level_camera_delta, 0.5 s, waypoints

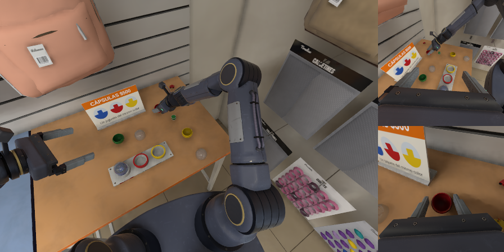R -165 681 612, -62 70 35, 50 1 87, 61. L -326 435 244, 56 50 66, 74 6 -67, 110. Base. Camera 717, 0 82 58, 100 0 0

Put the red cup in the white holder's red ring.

R499485496500499500488 L500500500500500500500
